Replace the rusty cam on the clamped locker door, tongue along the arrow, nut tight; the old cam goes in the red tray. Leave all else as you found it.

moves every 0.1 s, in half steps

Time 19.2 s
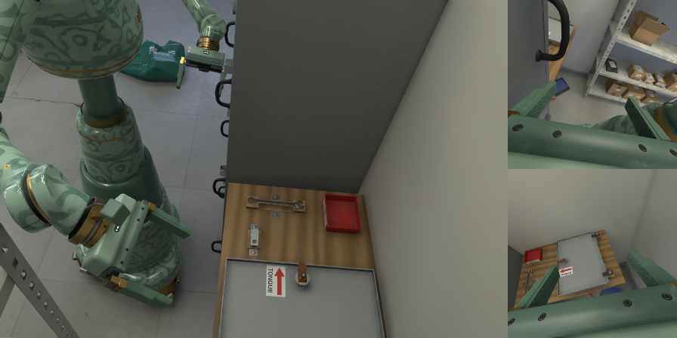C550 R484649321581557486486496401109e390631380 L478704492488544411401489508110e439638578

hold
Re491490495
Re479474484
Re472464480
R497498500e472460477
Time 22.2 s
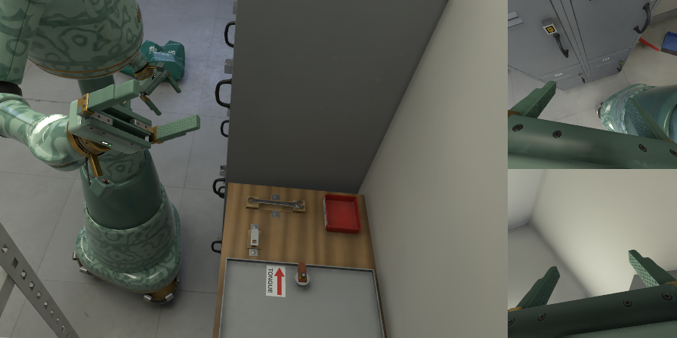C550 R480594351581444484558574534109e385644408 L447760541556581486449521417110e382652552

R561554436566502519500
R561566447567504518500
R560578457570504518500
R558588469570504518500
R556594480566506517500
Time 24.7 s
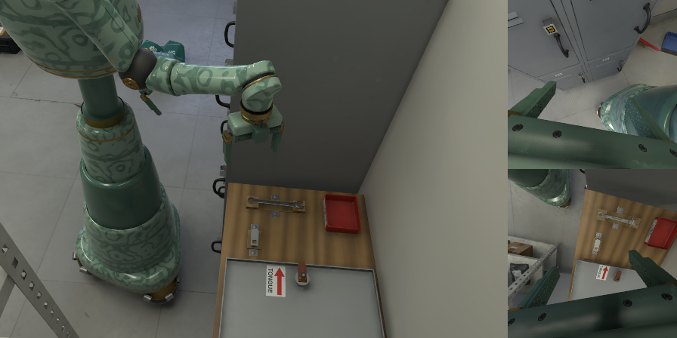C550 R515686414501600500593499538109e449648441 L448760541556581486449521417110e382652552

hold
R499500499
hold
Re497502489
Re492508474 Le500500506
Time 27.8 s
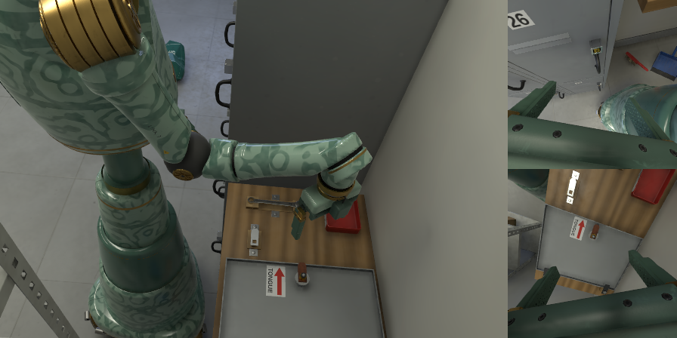C550 R551687367500600500588500548109e482649380 L469760486557582493459522411110e403652489

L498500501
hold
hold
hold
hold
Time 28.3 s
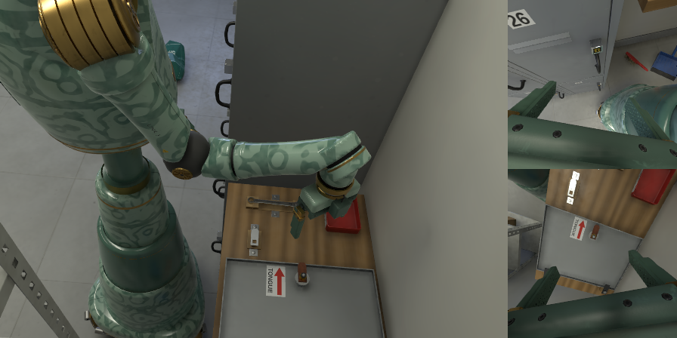C550 R551687368500600500588500548109e482649380 L469760486558581493459521411110e403652490

hold
R500502500 L500502500
R500512500e500512500 L500510500e500512500
R499524498e501524502 L500522500e498524501
R500534500e501536502 L500536500e500536497
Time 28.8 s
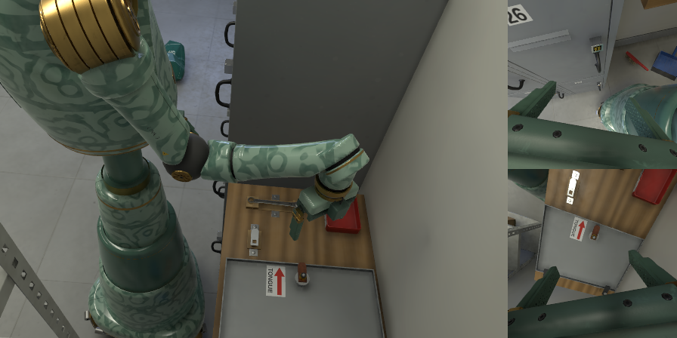C550 R551689368500600500588500548109e481652380 L469762486558581493459522411110e403654489

R501542502e500542497 L500546500e507542486
R500552500e498544494 L500554500e516546473
R500548500e497542497 L499548498e510544484
R500540500e500542500 L499540498e500540497
R498538501e500540500 L498540501e498540501
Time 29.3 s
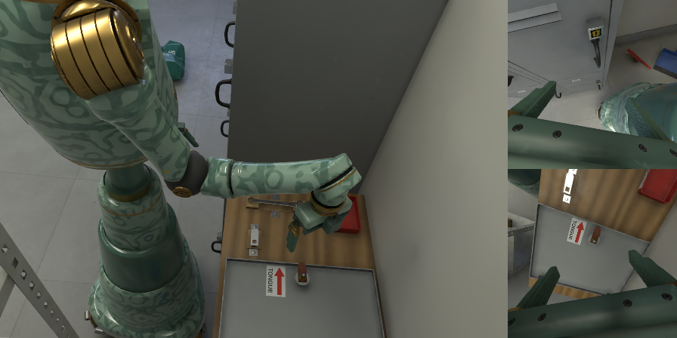C550 R551702368500600500588500548109e481663379 L469775486558581493459521411110e405666485

R498540501e500540500 L498540501e502540499
R500542500e500540500 L500542500e503540495
R500538500e501540502 L500538500e498540501
R500536500e501540502 L500538500e497540503
R500540500e500542500 L497542500e502540496
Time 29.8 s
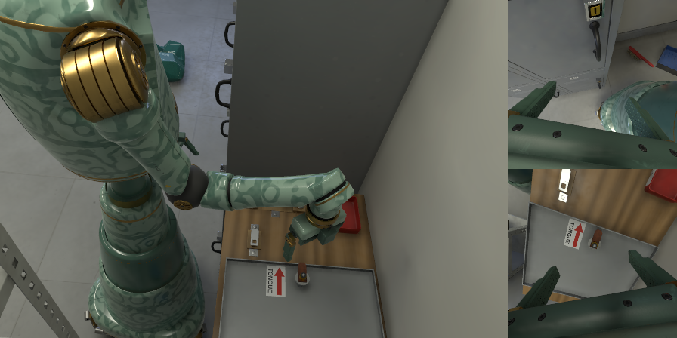C550 R551713368500600500588500548109e481674380 L469787486558581493459521411110e405677485

R500540500e501542502 L499542498e500540497
R499540498e500542503 L500540500e497540503
R500540500e500542503 L500540500e498540501
R498540501e501542502 L500540500e500540500
R500536500e501542504 L500536500e495540504
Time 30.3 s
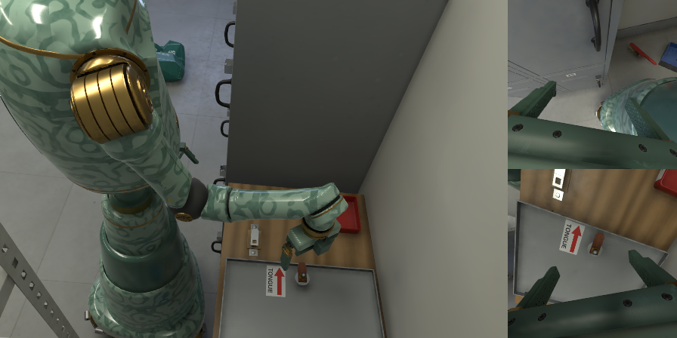C550 R551725368500600500588500548109e481686380 L469798486558581493459521411110e405688485

R500528500e505540509 L500528500e484536522
R500516500e504528507 L500518500e486524520
Re501510504
hold
hold
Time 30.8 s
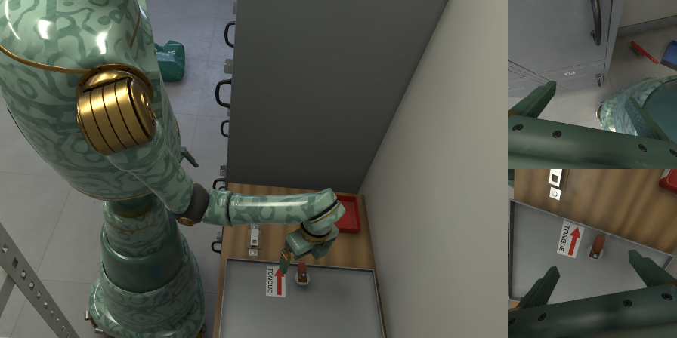C550 R551728368500600500588500548109e482692382 L469802486558581493459521411110e403694488

hold
R500502500
hold
R507496499500500497500
R523490499501500492500e506502473
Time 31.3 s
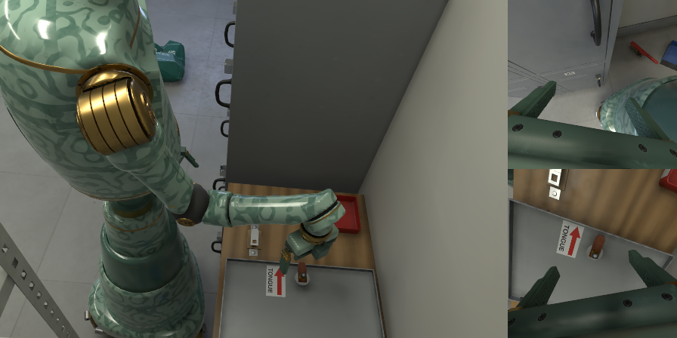C550 R551729368500600500588500548109e482692381 L469802486558581493459521411110e403694488

R538484501499500487500e511502445
R545480506500498484500e515498426
R542482509501496486500e516492412
R530492511504496489500e517486400
R512504508505498496500e513478393
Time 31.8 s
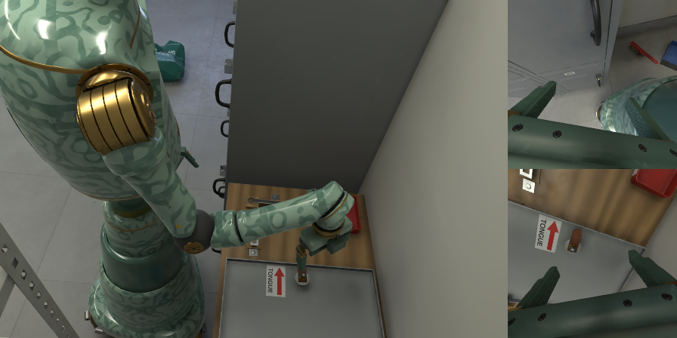C550 R562724369512599499586490549109e486690361 L469802486558581493459521411110e403694488

R490518504504500505500e511470394
R473528494502502511500e508464400
R461532483500506516500e506464413
R458530479500508516500e502466429
R464522481501508513500e500474452
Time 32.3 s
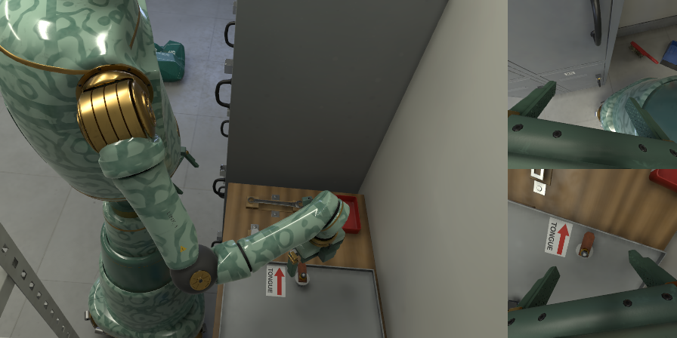C550 R557730367505600500588496547109e488681336 L469802486558581493459521411110e403694488

R478512487501504510500e500484473
R492506497501502504500e502494490
hold
R500498500
hold
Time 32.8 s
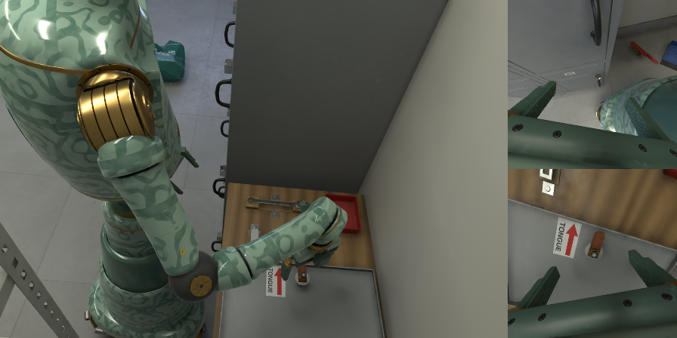C550 R553732365500600500590500544109e488679333 L469802486558581493459521411110e403694488

R500502500500500500460
R502512499500500500460
R504520499500502500460
R504530499500504500460
R504534499500504500470
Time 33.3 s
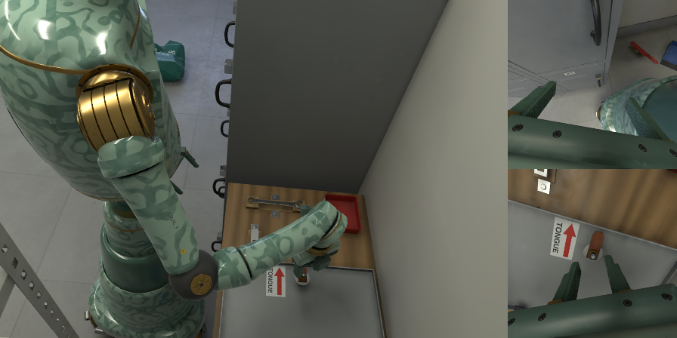C550 R554737365500600500590500543030e488680335 L469802486558581493459521411110e403694488

R502530499
R500522500
R498516501
R498510501
R500504500
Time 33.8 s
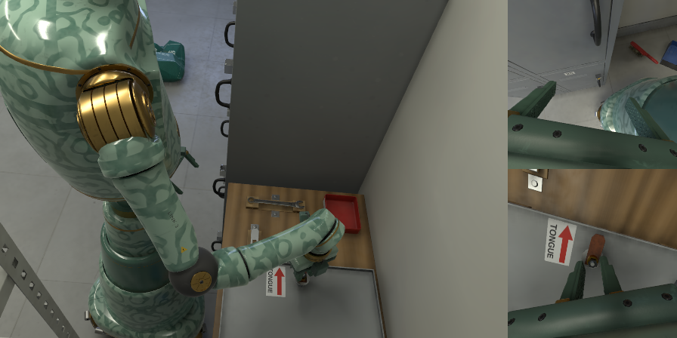C550 R554743365500600500591500542024e488682336 L469802486558581493459521411110e403694488

hold
hold
R500500500499500498476
hold
hold
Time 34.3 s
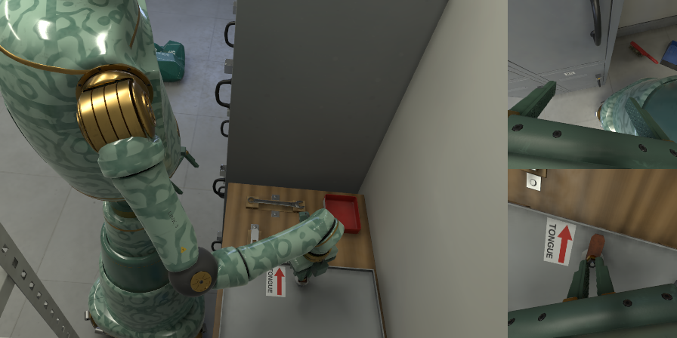C550 R554743365500600500591500542011e488682336 L469802486558581493459521411110e403694488

hold
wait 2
R500500500502452499500
R500500500502406499500
R500500500500390500500
R497500500500386500500
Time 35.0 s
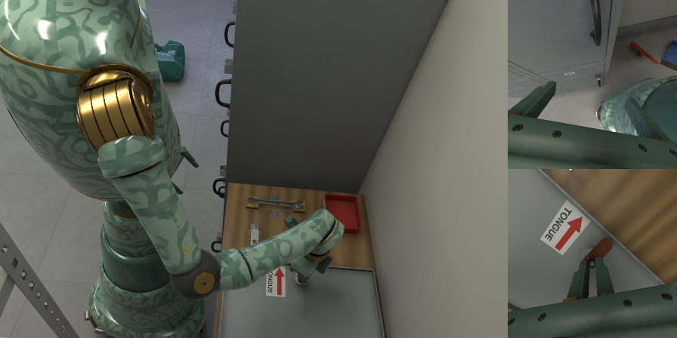C550 R554743365500600500555500584011e489679334 L469802486558581493459521411110e403694488

R497500500500386500500
R497500500500388500500
R496500498500386500500
R497500497500386500500
R497500497500386500500e505492493
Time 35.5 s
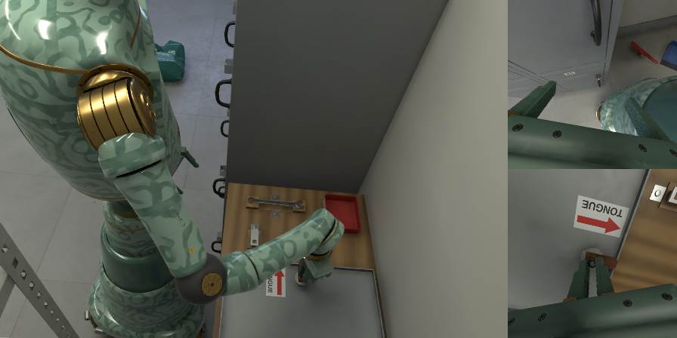C550 R555743365501600500452500588011e492675330 L469802486558581493459521411110e403694488

R497500497498388501500
R497500497498388501500
R497500497500388500500
R499500496499388498500
R499500496499388498500
